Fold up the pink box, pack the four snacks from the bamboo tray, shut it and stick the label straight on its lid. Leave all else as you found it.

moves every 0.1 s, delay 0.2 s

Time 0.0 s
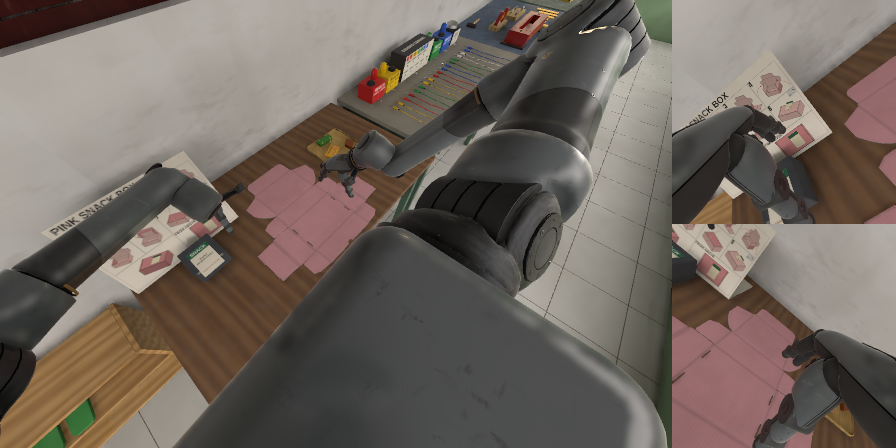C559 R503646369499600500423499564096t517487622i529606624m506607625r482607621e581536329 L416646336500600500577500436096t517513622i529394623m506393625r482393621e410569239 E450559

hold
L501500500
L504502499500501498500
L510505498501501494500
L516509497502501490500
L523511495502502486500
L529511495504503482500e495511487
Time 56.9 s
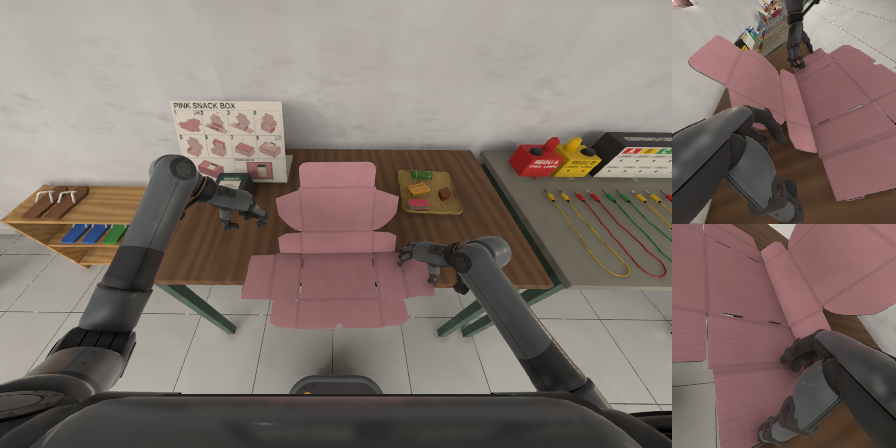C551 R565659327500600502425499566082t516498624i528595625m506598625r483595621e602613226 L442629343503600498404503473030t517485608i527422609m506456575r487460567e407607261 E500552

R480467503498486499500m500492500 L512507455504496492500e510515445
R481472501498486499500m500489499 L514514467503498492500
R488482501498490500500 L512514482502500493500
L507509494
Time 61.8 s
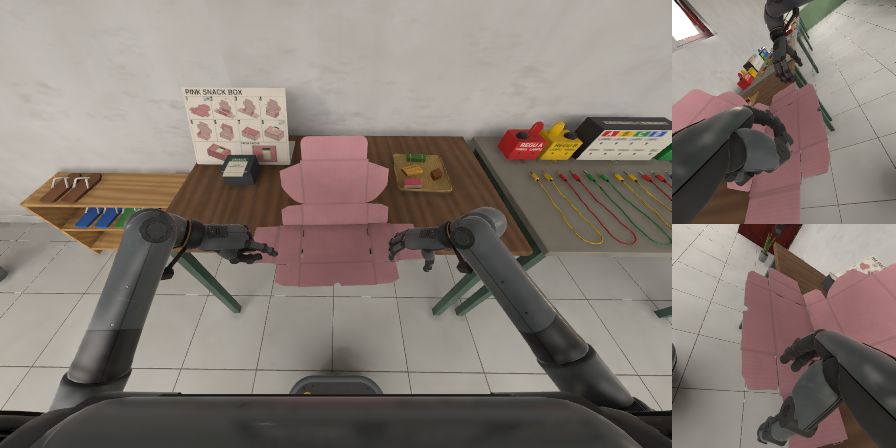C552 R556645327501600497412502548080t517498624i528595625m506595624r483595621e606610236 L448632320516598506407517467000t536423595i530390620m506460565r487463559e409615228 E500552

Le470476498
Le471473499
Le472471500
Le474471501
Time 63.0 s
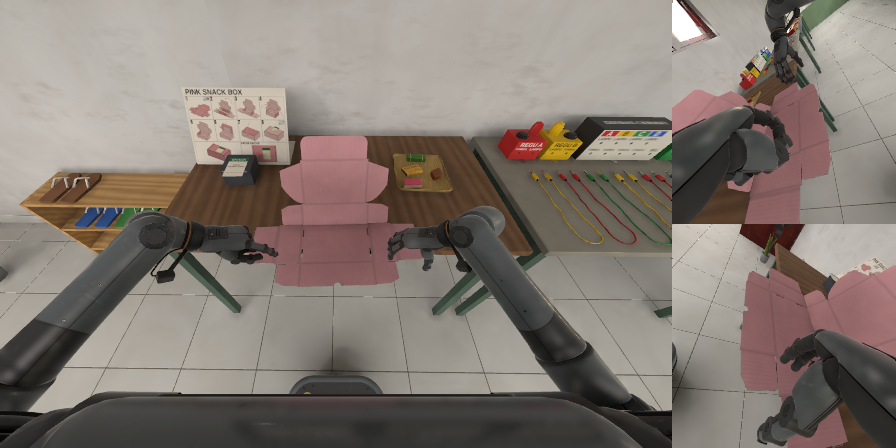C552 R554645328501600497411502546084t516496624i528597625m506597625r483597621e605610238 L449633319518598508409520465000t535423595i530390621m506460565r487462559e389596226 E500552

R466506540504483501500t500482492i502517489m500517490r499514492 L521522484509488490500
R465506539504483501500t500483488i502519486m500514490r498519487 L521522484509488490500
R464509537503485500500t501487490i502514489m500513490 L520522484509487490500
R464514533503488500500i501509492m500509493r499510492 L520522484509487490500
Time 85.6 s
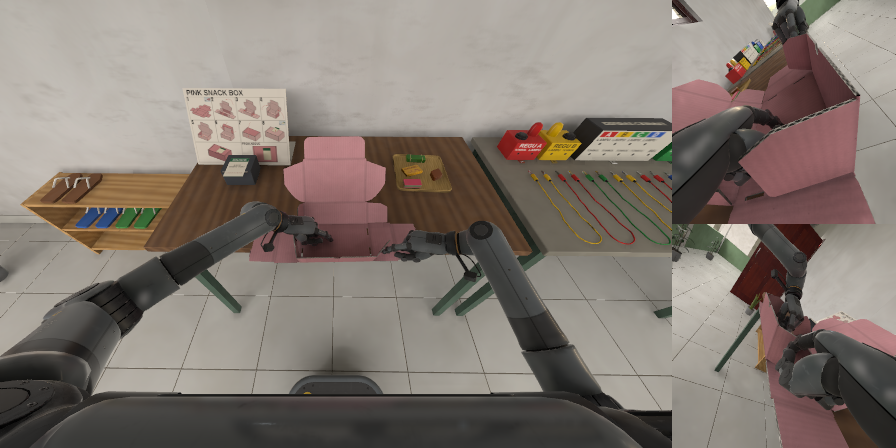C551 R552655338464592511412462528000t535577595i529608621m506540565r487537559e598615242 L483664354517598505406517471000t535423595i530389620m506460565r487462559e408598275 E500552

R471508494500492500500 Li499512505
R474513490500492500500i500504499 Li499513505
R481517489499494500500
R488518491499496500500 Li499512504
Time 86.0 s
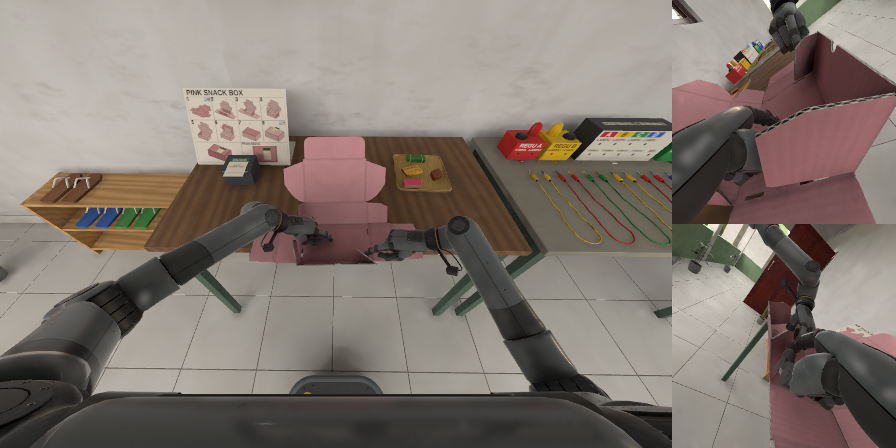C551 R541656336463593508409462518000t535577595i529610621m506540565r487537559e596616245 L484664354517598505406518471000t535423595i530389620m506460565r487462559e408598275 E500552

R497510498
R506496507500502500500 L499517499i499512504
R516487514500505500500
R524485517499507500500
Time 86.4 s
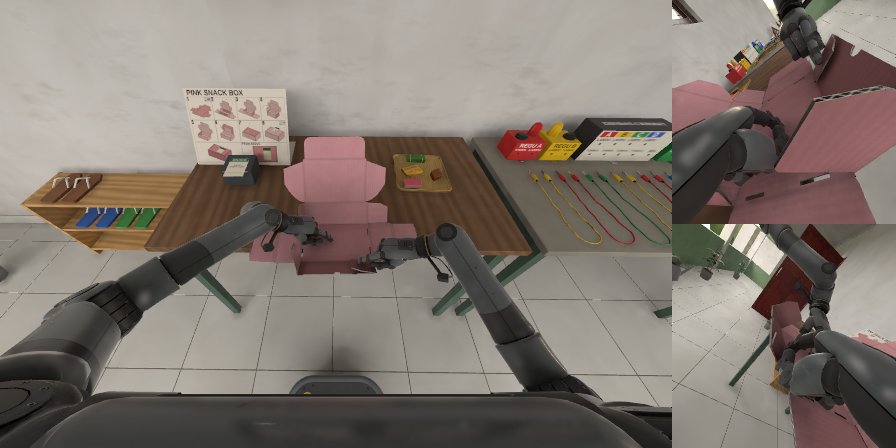C551 R537659334462592507409462515000t535577595i530612620m506540565r487537559e595617244 L484664354517598505406518471000t535423595i530389621m506460565r487462559e408598275 E500552

R529490513499508500500
R533496505500509500500i500498501
R533501490500510500500
R529503471500511501500
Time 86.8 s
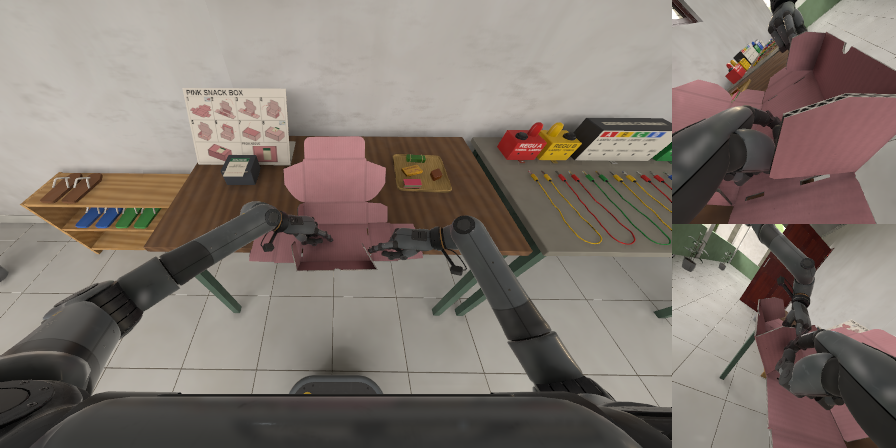C551 R549654338463592511411462526000t535577595i530612620m506540565r487537559e598615242 L484664354517598505406518471000t535423595i530389621m506460565r487462559e408598275 E500552

R524504463500511501500
R518504467500509501500
R512503480500506501500 Li499512503
R505503493e496500487
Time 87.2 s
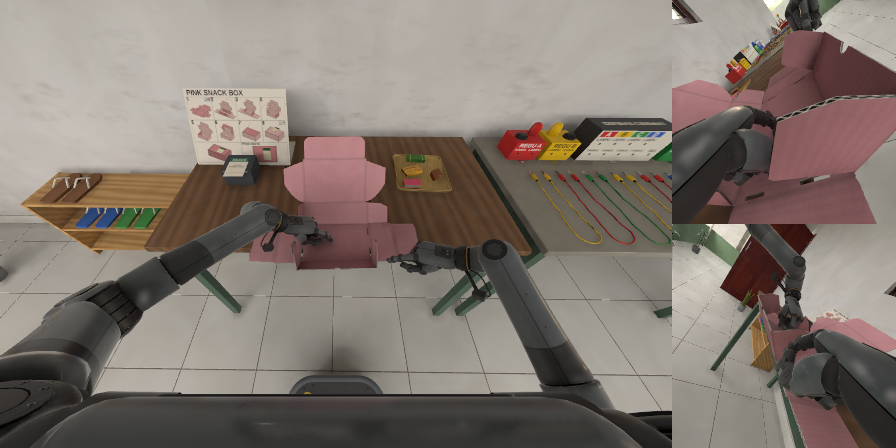C551 R560655324465592517417461539000t535577595i530610621m506540565r487537559e600614222 L483664355516598505406517471000t535423595i530389621m506460565r487462559e407598275 E500552

Re497502498 Li499513503
hold
Li499514504
hold
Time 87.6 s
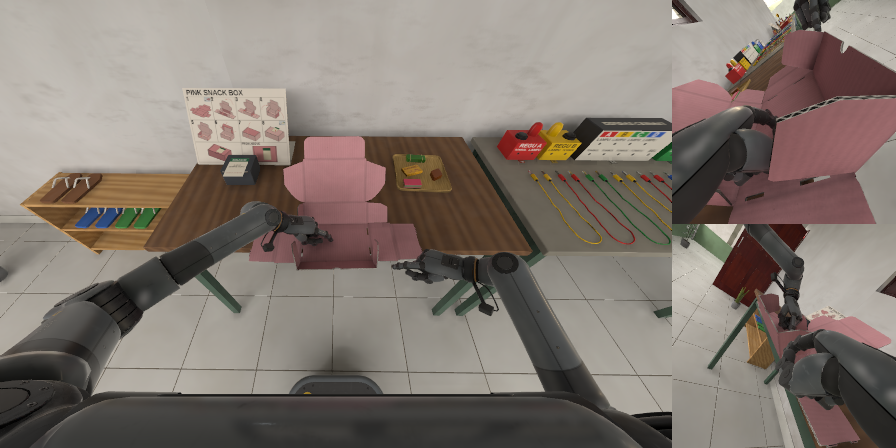C551 R561655321464592518418460541000t535577595i530610621m506540565r487537559e599614218 L484664354517598505406517471000t535423595i530389620m506460565r487462559e408598275 E500552

R501502503
R501503504 L499517499
R501503504 Li498515505
hold
hold
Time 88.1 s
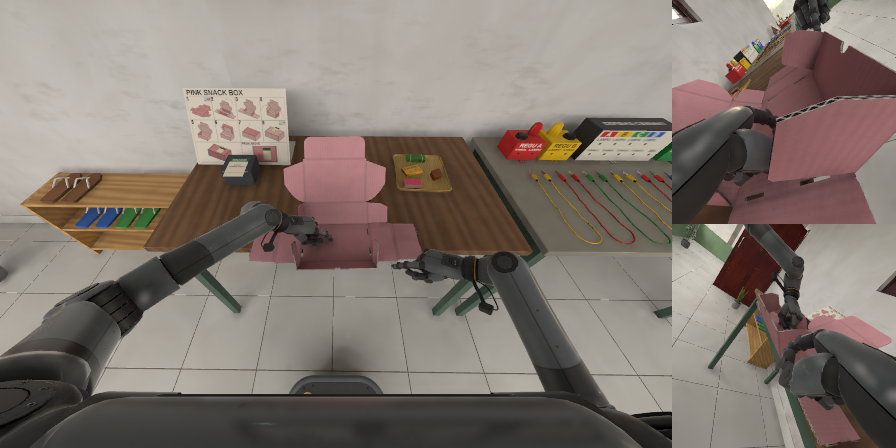C551 R561656322464592518418460541000t535577595i530610621m506540565r487537559e599614219 L484664354517598505406517471000t535423595i530389620m506460565r487462559e408598275 E500552

R492506494500503500500
R482512485500506500500
R470515479500508501500
R462514480500508501500 Li498515505
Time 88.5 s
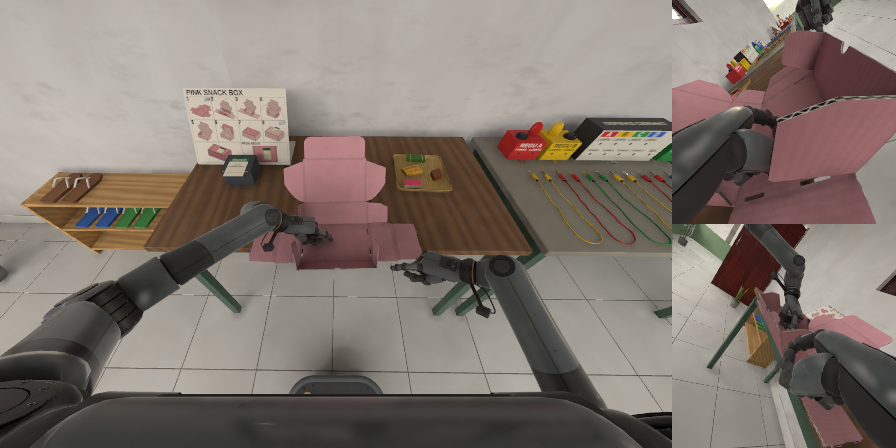C551 R557658318465592519419460544000t535577595i530610621m506540565r487537559e596614214 L484664354517598505406518471000t535423595i530390620m506460565r487462559e407598275 E500552

R456509489499506501500
R455504500e478508495
R456501507e478510504 L499518499
R459499510500500500500
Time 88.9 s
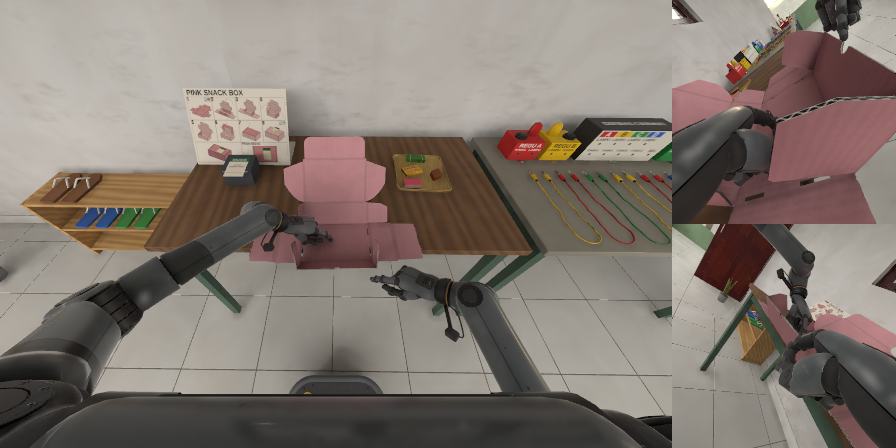C551 R540662313466591522424460551000t535577595i530610621m506540565r487537559e587616206 L484664355517598505406518471000t535423595i530390621m506460565r487462559e408598275 E500552

R470495514
R482491518
R491489521
R496490523
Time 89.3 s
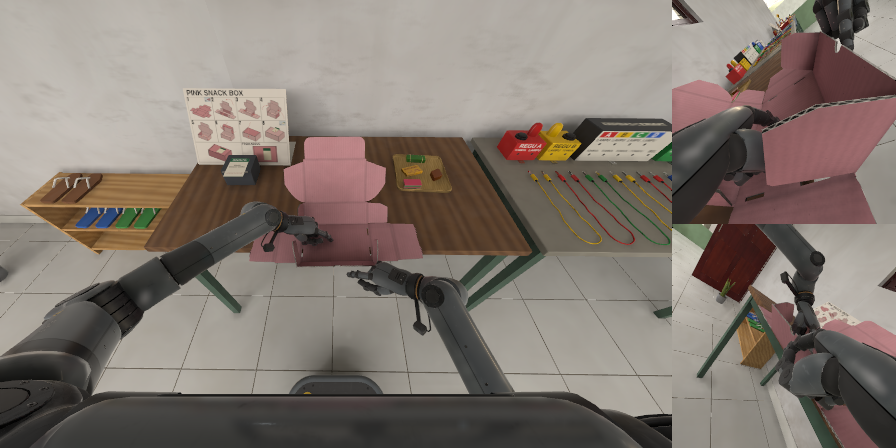C551 R527660317466591522424460551000t535577595i530610621m506540565r487537559e582620209 L484664355517598505406518471000t535423595i530390621m506460565r487462559e408599275 E500552

R499491523
R502492520
R508497506
R515503491r500501501e505496487
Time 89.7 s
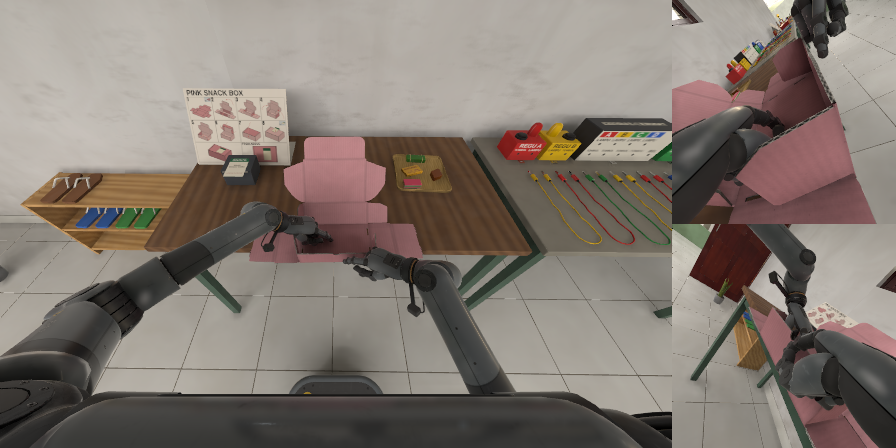C551 R525655325466591522424459551000t535577595i530610621m506540565r487537559e581622218 L484664355517598505406518471000t535423595i530390621m506460565r487462559e408599275 E500552

R525507484e509493480
R534506486e514490481
R543505493e519489488
R548503500499499500500r500499500e520491497
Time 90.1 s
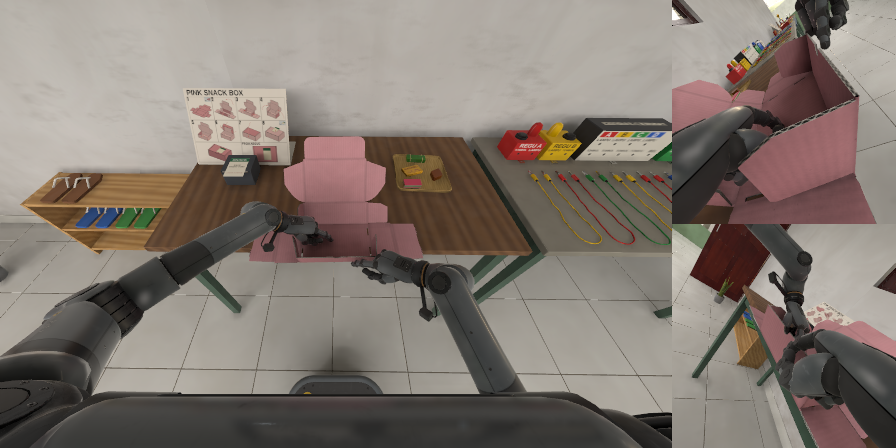C551 R533655321466591522424459551000t535577595i530610621m506540565r487538560e583621215 L484664355517598505406518471000t535423595i530390621m506460565r487462559e408599275 E500552

R548502511499496499500
R545499523498493498500
R537498536498492497500
R528497544497492496500
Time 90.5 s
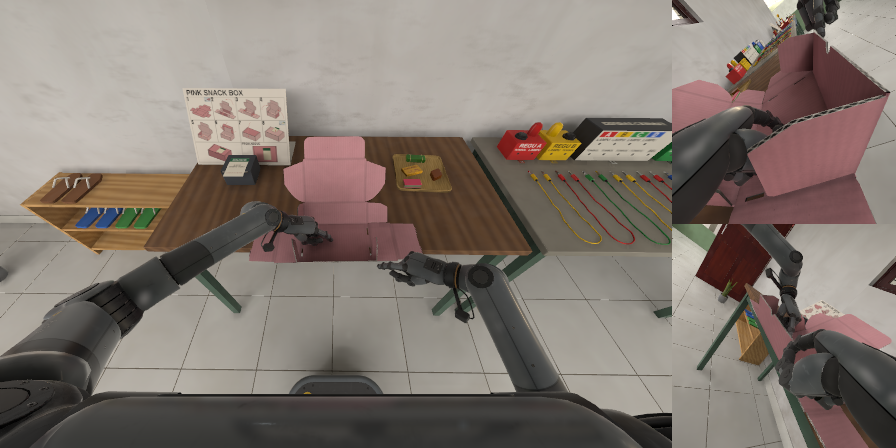C551 R552656322466592521422460548000t535577595i530610621m506540565r487537560e592617213 L484664355517598506406518471000t535423595i530390621m506460565r487462559e408599275 E500552

R517498549497494494500
R509500550497497493500
R504501543497498494500 Li499514504
R502501533497499496500
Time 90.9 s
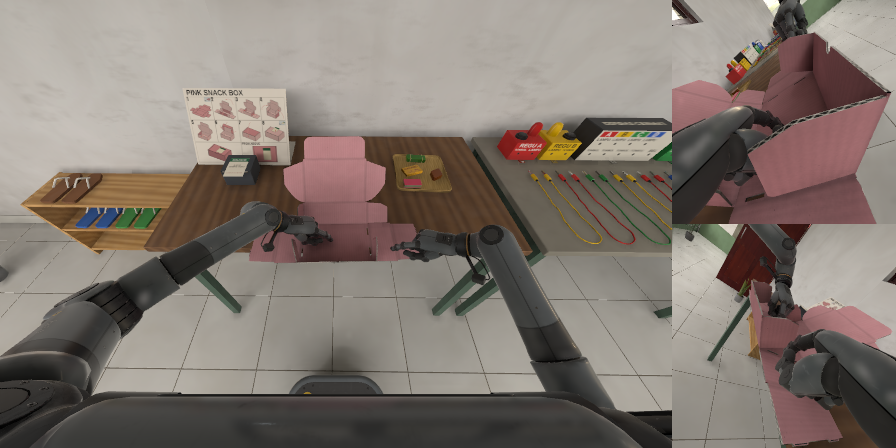C551 R563654341471595514414468541000t535577595i530610621m506540565r487537560e600614240 L484664354517598505406518471000t535423595i530390621m506460565r487462559e408598275 E500552

R501502519
R501502508500500499500
hold
hold
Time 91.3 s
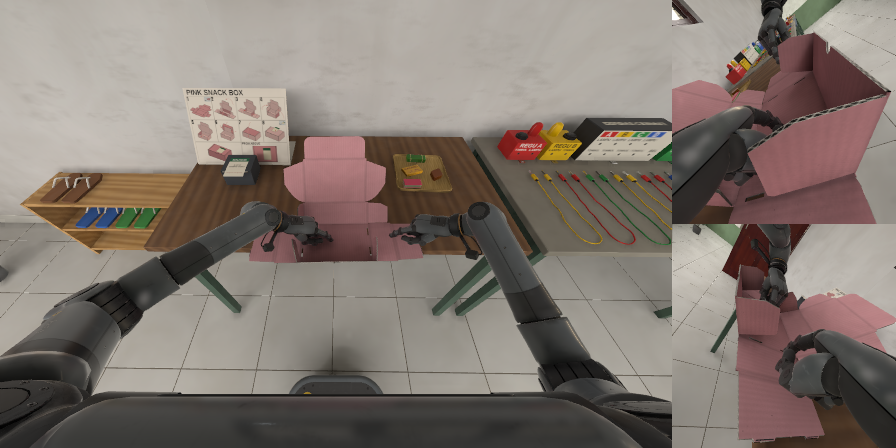C551 R563654350475596511413473540000t535577595i530610621m506540565r487537560e600613250 L484664354517598505406518471000t535423595i530390621m506460565r487462559e408598275 E500552

hold
hold
R500503503
Li499514503
hold
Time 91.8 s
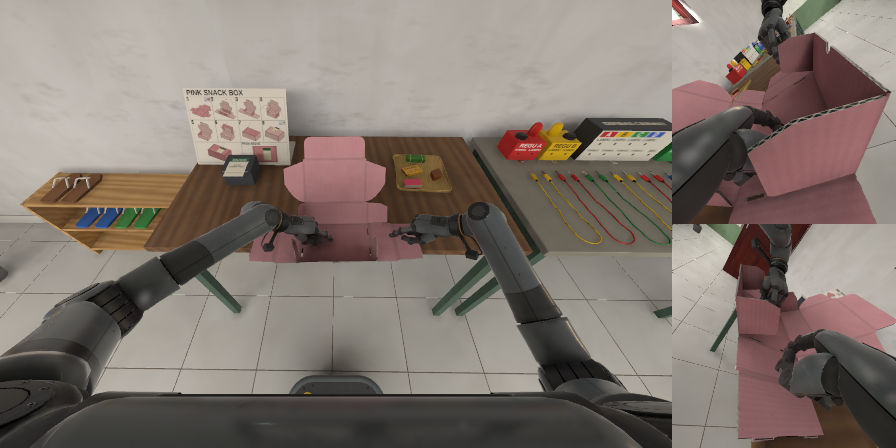C551 R563654350475596511413473540000t535577595i530610621m506540565r487537560e600613250 L484664355517598505406518471000t535423595i530390621m506460565r487462559e408598275 E500552

hold
Li498516504
hold
R503502509499501499500
R506500521498502498500
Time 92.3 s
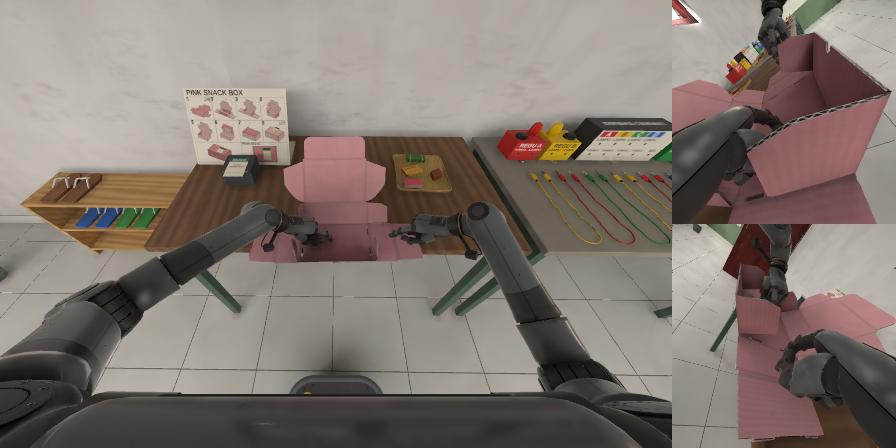C551 R563654350475596511413473540000t535577595i530610621m506540565r487537560e600613250 L484664354517598505406518471000t535423595i530390620m506460565r487462559e408599275 E500552

R509497535498503497500 Li498516505
R512496547497505495500
R514496553497506494500
R515495555497506494500
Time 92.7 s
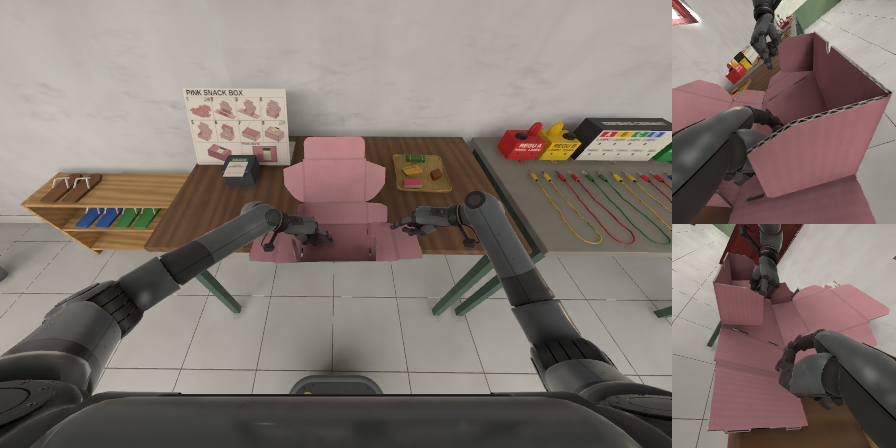C551 R566653360479597510413476543000t535577595i530610621m506540565r487537560e599611257 L484664355517598505406518471000t535423595i530390620m506460565r487462559e408599275 E500552

R510502551497504495500 Li498516505
R501513546499502496500
R489520534
R477520516500499499500
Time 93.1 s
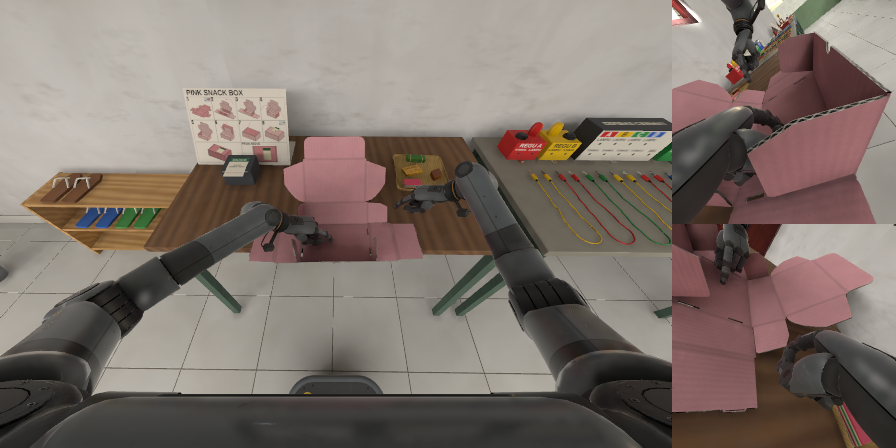C551 R570653383487599507415485550000t535577595i530610621m506540565r487537560e591598284 L484664355517598505406518471000t535423595i530390620m506460565r487462559e408598275 E500552

R476514498500498499500
R483505482
R490498473501500502500
R492495469502500505500i500501499 Li498516505
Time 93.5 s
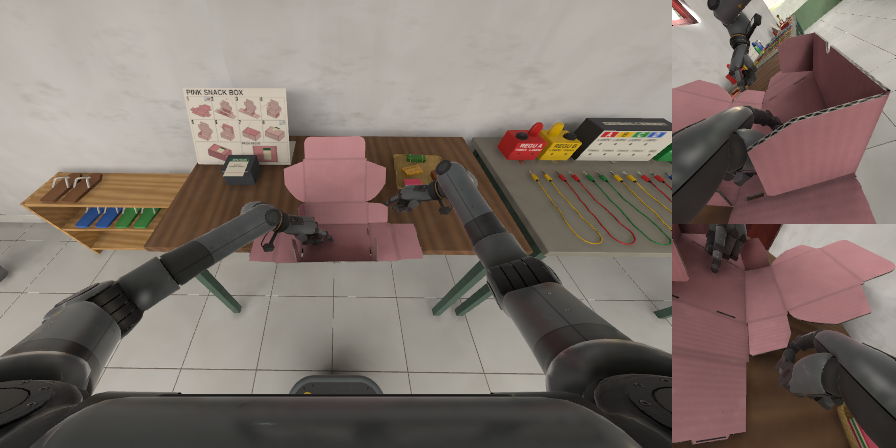C552 R562657383488599507414487549000t535577595i530610621m506540565r487537560e587601284 L484664354517598505406518471000t535423595i530390620m506460565r487462559e408598275 E500552

R489495471503499507500
R483497476505498510500i500501499
R476500484505497511500
R471503494504495510500
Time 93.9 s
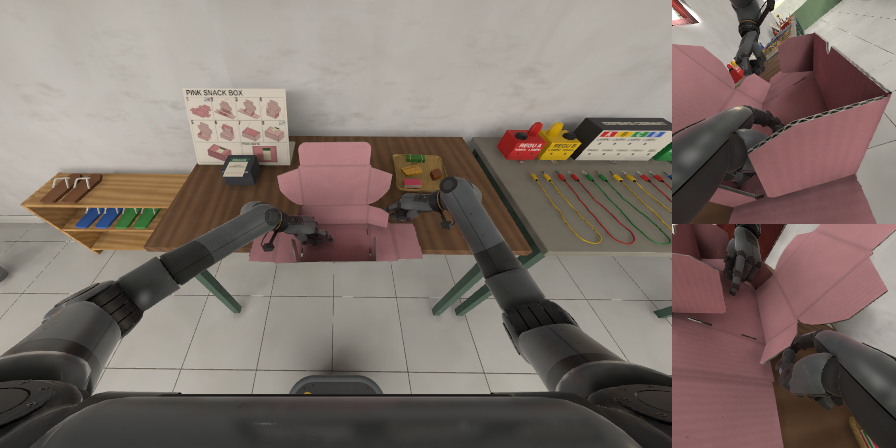C551 R556654370478597512415475547000t535577595i530610620m506540565r487537560e592610268 L484664355517598505406518471000t535423595i529390621m506460565r487462559e408598275 E500552

R469505504503494508500i500501500
R470508511502493505500i500501500
R473512516501494502500i500502499
R477516520500495500500
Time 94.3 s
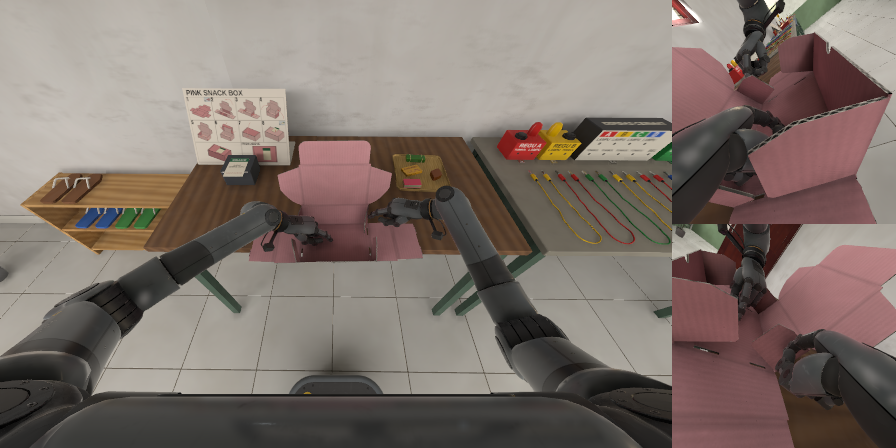C551 R543655370466593515416463539000t535577595i529609621m506540565r487537560e587612269 L484664355517598505406518471000t535423595i529391621m506460565r487462559e408598275 E500552

R483518519499496500500i500502499 Li499515504
R488519516499497500500
R497511508
R506497498500501500500
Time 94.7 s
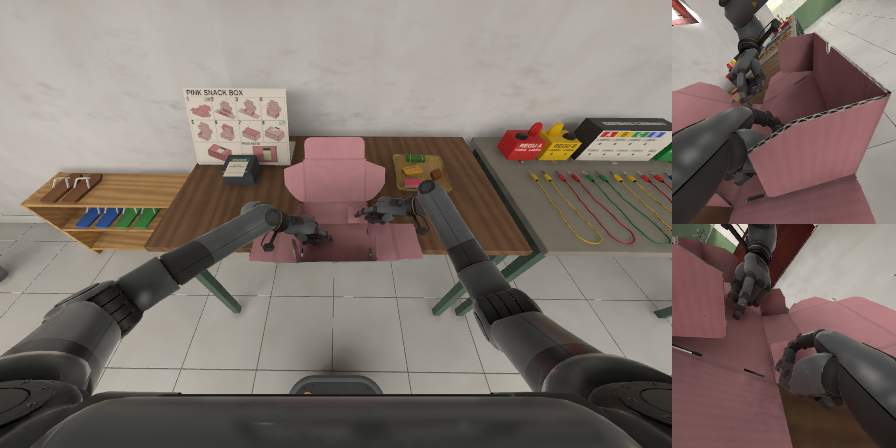C551 R535661376465593513413462533000t535577595i530611620m506540565r487537560e579608280 L484664354517598505406518471000t535423595i529390621m506460565r487462559e408598275 E500552

R514487489500503500500i500499501
R520485485500505499500
R524488485499506499500
R528492487498506498500
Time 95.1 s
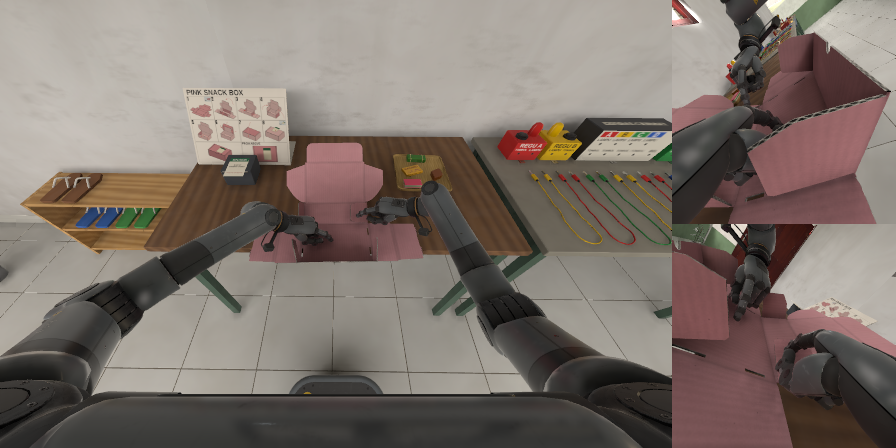C551 R540657372466593515415463536000t535577595i530611620m506540565r487537560e584611272 L484664355517598505406518471000t535423595i530390621m506460565r487462559e408599275 E500552

R530494484498505497500
R529491476498504497500
R521482476497501496500 Li499515504
R509473486496498493500
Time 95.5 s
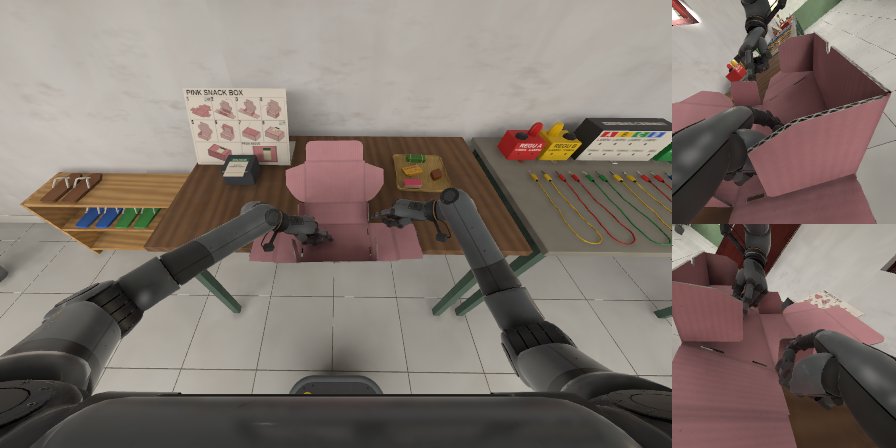C551 R551653365470594516416466543000t535577595i530610621m506540565r487537560e591613264 L484664354517598505406518471000t535423595i530390621m506460565r487462559e408598275 E500552

R495467503495496490500
R482468520494494489500 Li499514504
R475468530494493488500
R474469533494493488500
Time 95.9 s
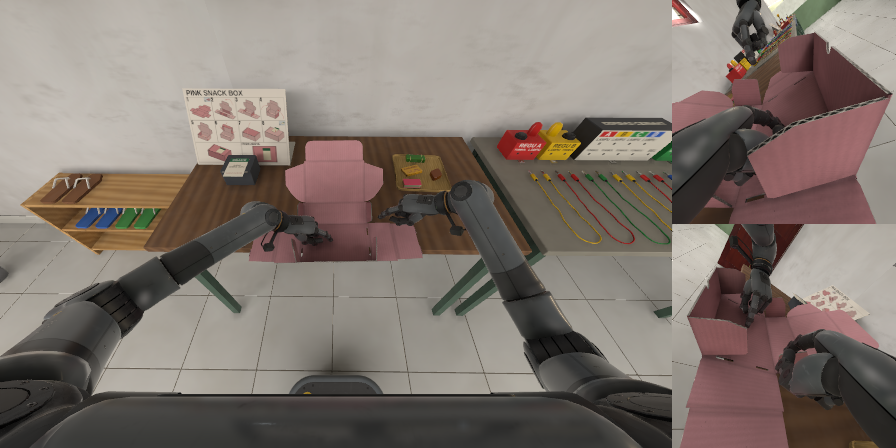C551 R551639362483598509411481541000t535577595i530610621m506540565r487537560e597609265 L484664355517598505406518471000t535423595i529390621m506460565r487462559e408599275 E500552

R477472530495494489500
R481477525496495492500
R488486517497497495500
R495495509
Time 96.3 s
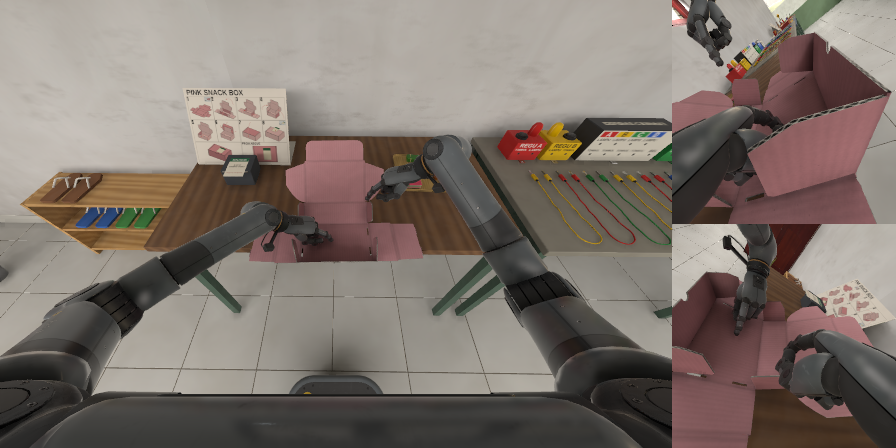C551 R543627372497600501406497534000t535577595i530610621m506540565r487537560e592600281 L484664354517598505406518471000t535423595i530390620m506460565r487462559e408598275 E500552

hold
R501503502500500500500
hold
Rt500498502i500499500
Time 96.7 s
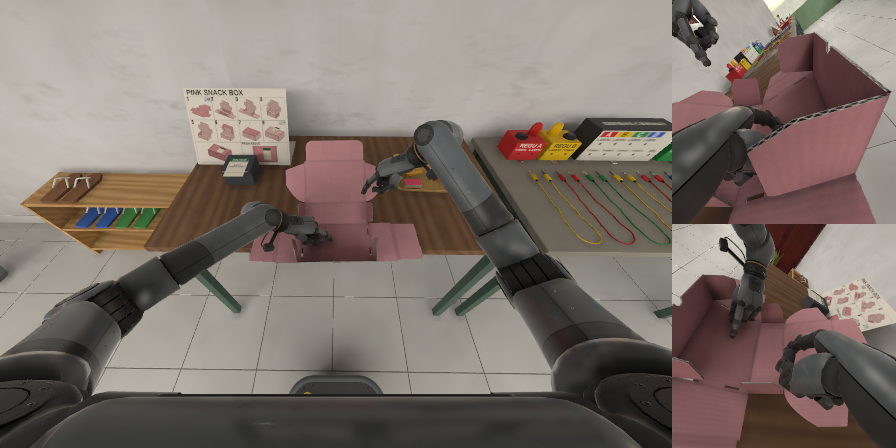C551 R540624374500600500405500532000t535577595i530610621m506540565r487537560e589596287 L484664355517598505406518471000t535423595i530390620m506460565r487462559e408598275 E500552

Rt499484516i500498501m500501501
Rt494457529i500497502m500502505r500501502
Rt489432527i500496503m500501506r500502504
Rt485433512m500502508r500501504
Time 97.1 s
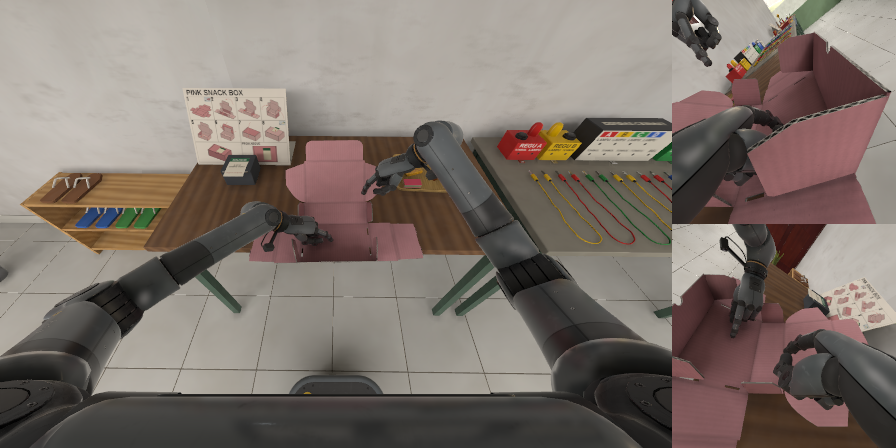C551 R540624374500600500405500532000t534560612i529609622m506541567r487537560e589596287 L484664355517598505406518471000t535423595i530390620m506460565r487462559e408598275 E500552

Rt487451498m500502505r500502504
Rt492474495m500502503r500502503
hold
hold
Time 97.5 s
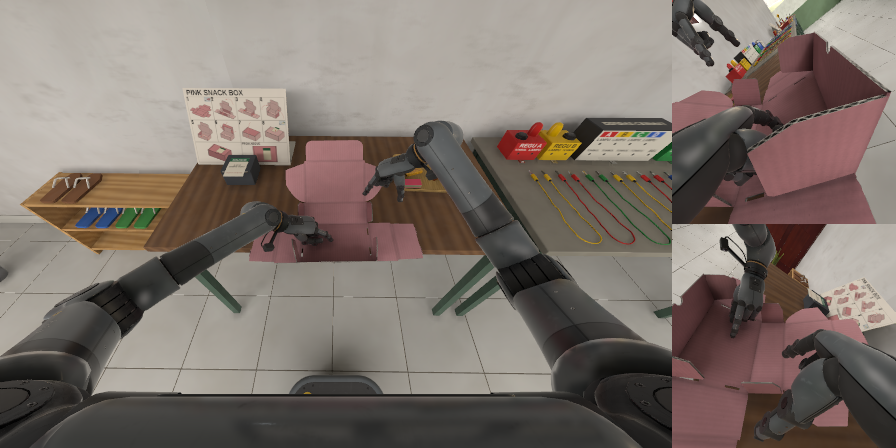C551 R540624374500600500405500532067t518491623i529606624m506543574r487540565e589596287 L484664354517598505406518471000t535423595i530390620m506460565r487462559e408598275 E500552

hold
hold
R496508505t500504501i500495501
R491514507
R489517507t500504501i500494501
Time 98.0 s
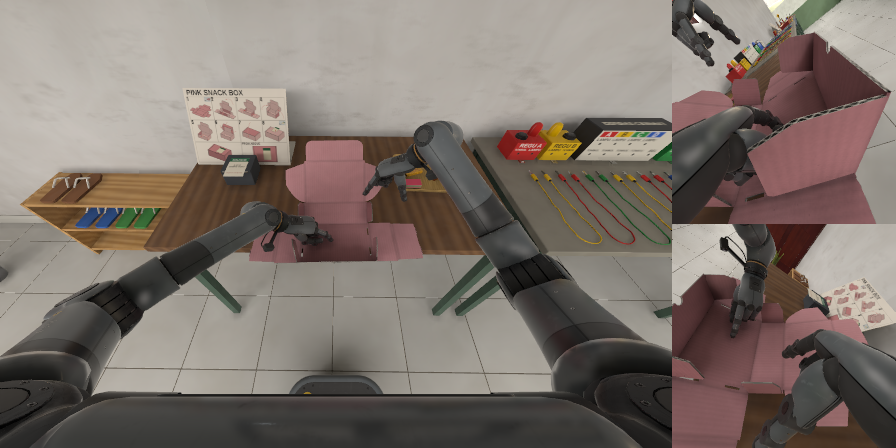C551 R540625374500600500405500532069t517488622i529604624m506544575r487541566e589596288 L484664355517598505406518471000t535423595i530390620m506460565r487462559e408598275 E500552

R490516507t499508501i499494501
R491516506i499494500 Li498515505
R492516506t500506500
R494516505500500501500t500504500i500497500
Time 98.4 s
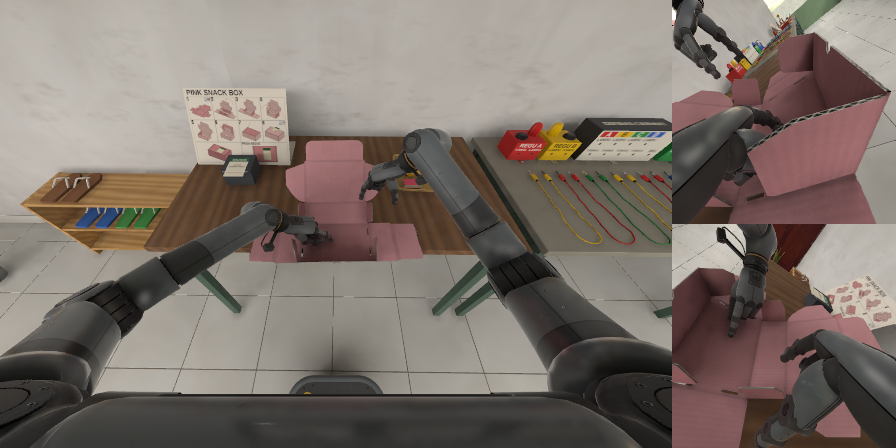C551 R535631376500600499405500532056t517497624i528595625m506544575r487541566e585597289 L484664354517598505406518471000t535423595i530390620m506460565r487462559e408598275 E500552

R496515504t500504500i499495500
R498514503t500504500
R499513503t500504500i500496500
R500512503t500504500i500496500 Li499514504
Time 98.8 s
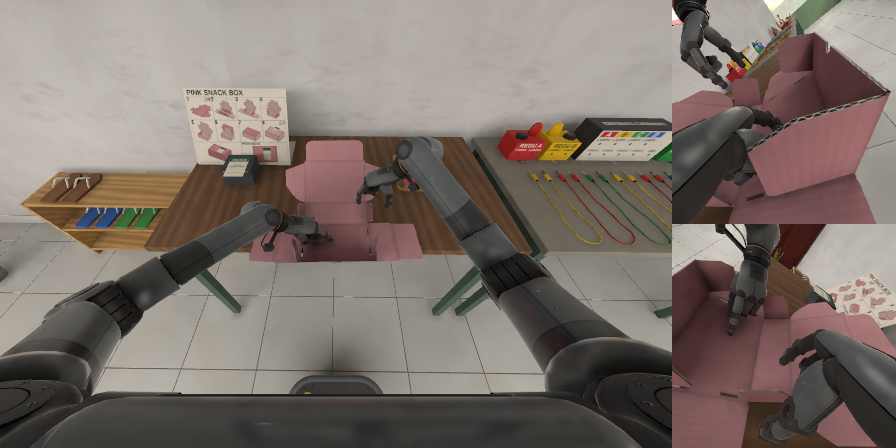C551 R533637377500600500405500532048t517502624i527590625m506544575r487541566e583598289 L484664355517598505406518471000t535423595i530390621m506460565r487462559e408598275 E500552

R501512503t500504500i500496500
R501511503t500504500i500496500
R501511503t500503500i500496500 Li499515504
R500512503t500503500i500495500
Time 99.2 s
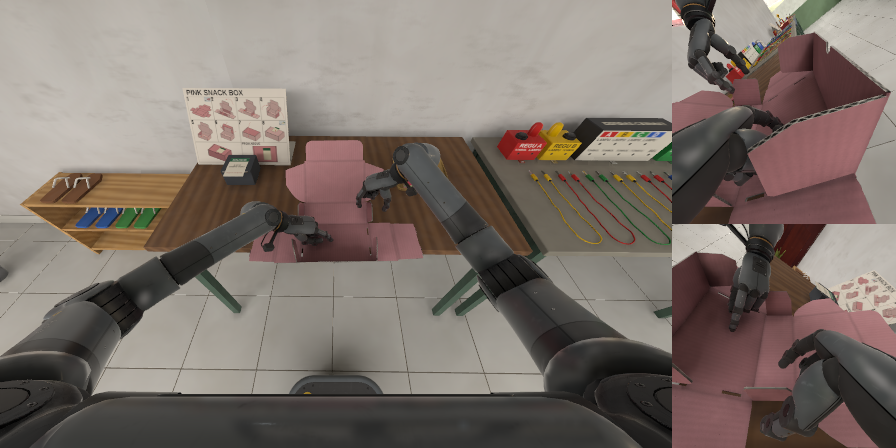C551 R533641377499600500405500532041t517507624i527585625m506544575r487541566e582599288 L484664355517598505406518471000t535423595i530390621m506460565r487462559e408598275 E500552

R500511502i500496500
R501508502t500502500i500495500
R501504503t500503500i500495500
Ri500495500
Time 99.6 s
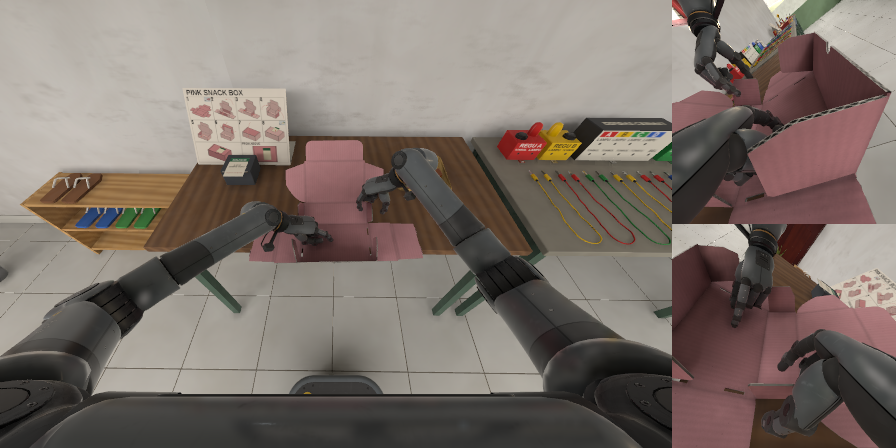C551 R533644377499600500405500532036t517510624i526579625m506544575r487541566e582599288 L484664354517598505406518471000t535423595i530390621m506460565r487462559e408598275 E500552

Rt500503500i500495500
Rt500504500i500494500
Rt500504500i500494500
Rt500504500i500494500
